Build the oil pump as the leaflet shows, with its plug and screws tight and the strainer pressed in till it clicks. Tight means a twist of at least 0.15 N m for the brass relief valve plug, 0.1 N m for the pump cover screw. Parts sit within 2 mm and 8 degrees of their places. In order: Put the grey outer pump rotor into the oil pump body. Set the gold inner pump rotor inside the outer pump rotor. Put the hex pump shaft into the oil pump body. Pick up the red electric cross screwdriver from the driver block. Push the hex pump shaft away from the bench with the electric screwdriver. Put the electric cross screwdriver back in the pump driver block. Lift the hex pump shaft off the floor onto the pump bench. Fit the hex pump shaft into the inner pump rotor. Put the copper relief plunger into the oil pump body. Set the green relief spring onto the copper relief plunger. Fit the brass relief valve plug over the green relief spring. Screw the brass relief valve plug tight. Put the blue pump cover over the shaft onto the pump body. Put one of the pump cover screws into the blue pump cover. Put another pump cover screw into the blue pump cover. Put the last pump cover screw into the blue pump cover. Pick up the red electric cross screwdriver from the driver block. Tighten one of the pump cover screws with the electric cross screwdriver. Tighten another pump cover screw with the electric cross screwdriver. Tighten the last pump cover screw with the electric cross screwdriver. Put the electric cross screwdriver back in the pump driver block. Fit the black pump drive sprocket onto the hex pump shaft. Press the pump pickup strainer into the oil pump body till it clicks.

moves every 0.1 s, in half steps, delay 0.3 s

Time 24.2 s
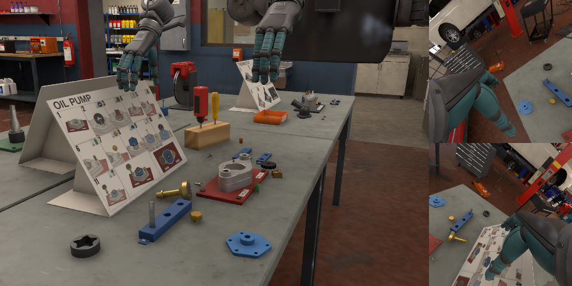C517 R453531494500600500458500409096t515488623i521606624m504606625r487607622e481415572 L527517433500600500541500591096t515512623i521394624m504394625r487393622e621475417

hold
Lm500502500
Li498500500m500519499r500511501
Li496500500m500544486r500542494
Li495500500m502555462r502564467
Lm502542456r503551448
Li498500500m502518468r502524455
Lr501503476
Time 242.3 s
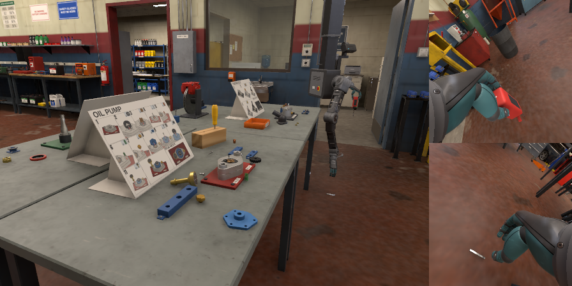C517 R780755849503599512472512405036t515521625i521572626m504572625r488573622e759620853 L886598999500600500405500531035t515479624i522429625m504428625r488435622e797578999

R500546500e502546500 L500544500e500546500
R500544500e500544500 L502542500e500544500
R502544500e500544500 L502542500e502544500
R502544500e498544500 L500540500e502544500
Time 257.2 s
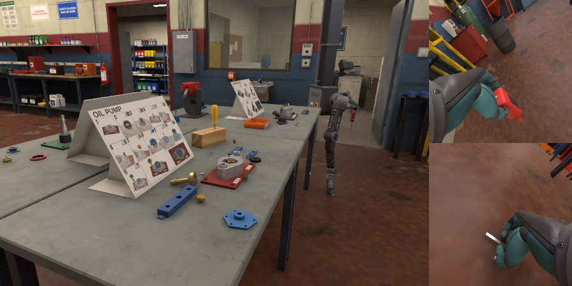C517 R781804851507598518467520408011t517529606i518565608m506543574r490540566e770664864 L886635999500600500405500531035t515479624i521429625m504428625r488436621e797616999

R500500500500502502500t500502499i500498499r500500499
R500502500498502502500t500504498i500496498m500500498r500500498
R502504500t500501499i500498499m500501500r500500499
R502506502498500502500t500503499i500497499m500500499r500500499
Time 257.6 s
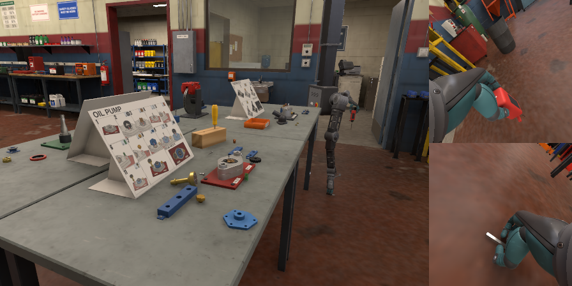C517 R781805851507598518467519408011t517529606i518565608m506543574r490540566e771665864 L886635999500600500405500531035t515479624i521429625m504428625r488436621e797616999

R502506502498502502500t500499501i500501501m500500502r500500501
Rm500500501
R500504500
R498506498
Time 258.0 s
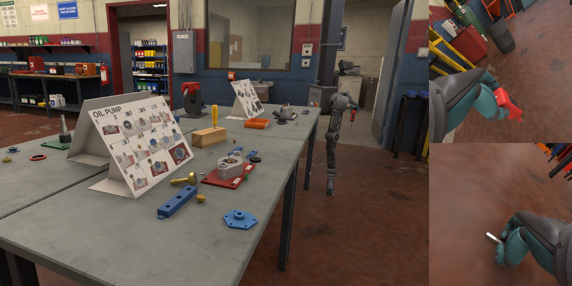C517 R781806851506598517466518408006t517532605i518562607m506544573r490540565e774665866 L886635999500600500405500531035t515479624i521429625m504428625r488436621e797616999

R500506500
R502504502
R504504500
R504504498
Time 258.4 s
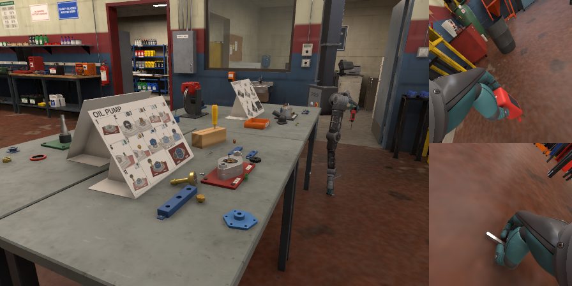C517 R781807851506599516465517408008t517531606i518563608m506544574r490540566e777666868 L886635999500600500405500531035t515479624i521429625m504428625r488436621e797616999

R500504500e544504526
hold
hold
R500500502
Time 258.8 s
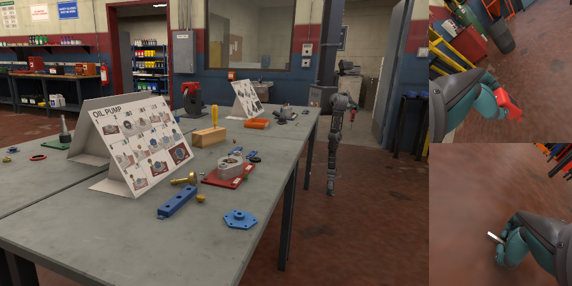C517 R781807851506598516465517408008t517531606i518563608m506544574r490540566e782667870 L886635999500600500405500531035t515479624i521429625m504428625r488436621e797616999

hold
Ri499501501
hold
hold
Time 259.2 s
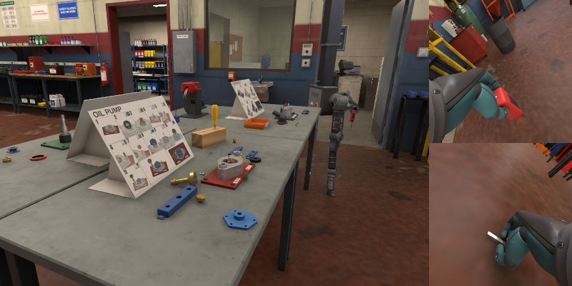C517 R781807850506599516465517408008t517531606i518563607m506544574r490540566e786667873 L886635999500600500405500531035t515479624i521429625m504428625r488436621e797616999

hold
R498500506e484500494
R496500506t500505501i500496501e478498490
Re482500492
Rt500504500i501495500
Ri501494500
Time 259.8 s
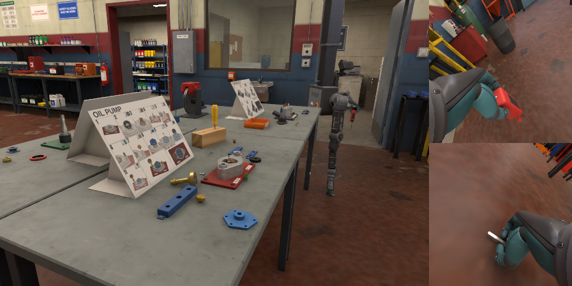C517 R781807851506599516465517408008t517531606i518564608m506544574r490540566e785667872 L886635999500600500405500531035t515479624i521429625m504428625r488436621e797616999

Rt500501500
Rt500501500i500495500
Rt501499499i500499499
Rt501502497i501497497m500500498r500500498
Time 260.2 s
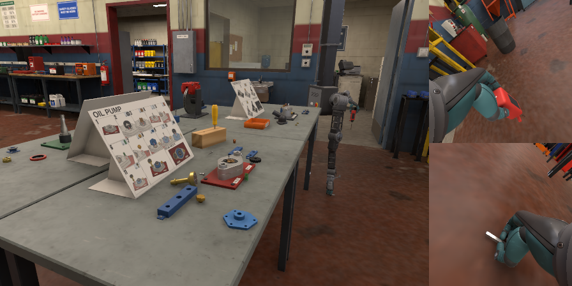C517 R780807851506599516465517408000t517535607i519558608m506544574r490540566e783667871 L886635999500600500405500531035t515479624i521429625m504428625r488436621e797616999

Rt501504497i501496497m500500497r500500497
Rm500500497
Rt500506498i500495498m500500497r500500497
Rm500500497r500500497
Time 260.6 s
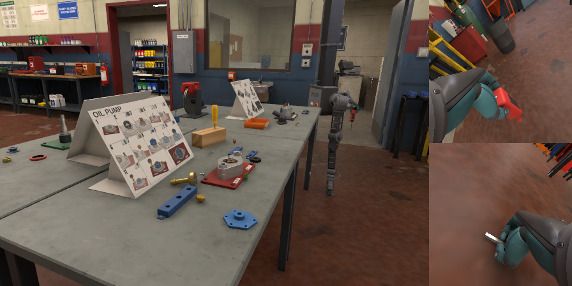C517 R781807851506598516465517408001t518534606i519556607m506544573r490540565e783667871 L886635999500600500405500531035t515479624i521429625m504428625r488436621e797616999

Ri501495498m500500497
Rm500500497r500500497
R500496500e500496500 L500494500
R500486500m500500497r500501497e500486500 L500484500e500486500
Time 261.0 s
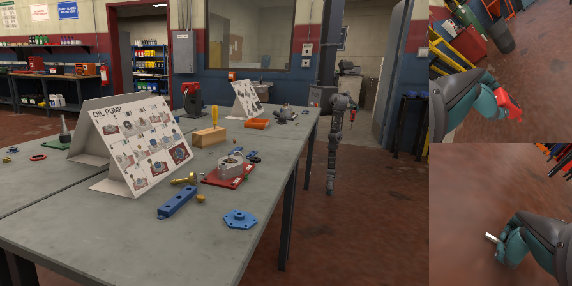C517 R781807851506599516465517408000t518535606i519556608m506544569r490540561e783667872 L886635999500600500405500531035t515479624i521429625m504428625r488436621e797616999

R500476500e500476500 L500476500e500476500
R502478500m500500497r500501498e500478500 L502476500e500478500
Re500488500
hold
